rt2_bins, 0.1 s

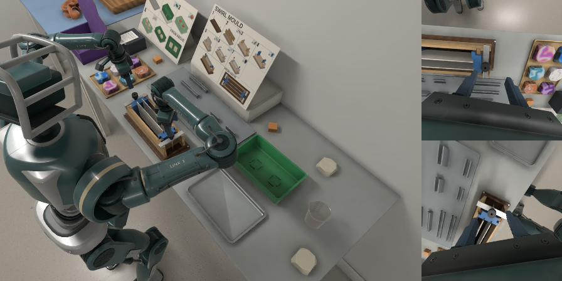R 398 -73 189, 9 2 -100, -88 -47 -9, 61. L 447 244 188, 9 -2 -100, 33 94 1, 60. Base. Camera -71 -669 1087, 46 39 -80, 66 -75 1

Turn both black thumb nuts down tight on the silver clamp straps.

0 127 120 135 129 118 146 93 126 137 136 125 118 147 92 128 128 128
